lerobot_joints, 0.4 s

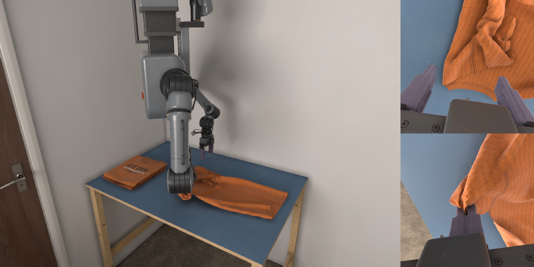R joints -7 30 -77 121 -16 -90 -36, 60 -36 129, 0 0 -100, 76 65 0, 4. L joints 51 54 -96 120 -66 -38 104, 262 233 152, 0 0 -100, -71 -70 0, 91. Torso joints 635. Base. Camera -95 -1247 892, 20 91 -37, 98 -22 -1
{"right_j1.pos": -6.6, "right_j2.pos": 30.3, "right_j3.pos": -77.0, "right_j4.pos": 120.6, "right_j5.pos": -15.5, "right_j6.pos": -89.9, "right_j7.pos": -36.3, "right_grip.pos": 4, "left_j1.pos": 50.8, "left_j2.pos": 54.1, "left_j3.pos": -96.1, "left_j4.pos": 120.1, "left_j5.pos": -65.7, "left_j6.pos": -38.1, "left_j7.pos": 103.7, "left_grip.pos": 96, "t1.pos": 635.1, "forward.pos": 0.0, "left.pos": 0.0, "turn_left.pos": 0.0}

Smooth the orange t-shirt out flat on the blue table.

{"right_j1.pos": 0.4, "right_j2.pos": 32.1, "right_j3.pos": -89.5, "right_j4.pos": 118.6, "right_j5.pos": -14.4, "right_j6.pos": -86.6, "right_j7.pos": -25.3, "right_grip.pos": 3, "left_j1.pos": 50.8, "left_j2.pos": 54.1, "left_j3.pos": -96.2, "left_j4.pos": 120.1, "left_j5.pos": -65.7, "left_j6.pos": -38.2, "left_j7.pos": 103.7, "left_grip.pos": 96, "t1.pos": 635.1, "forward.pos": 0.1, "left.pos": 0.0, "turn_left.pos": 0.0}
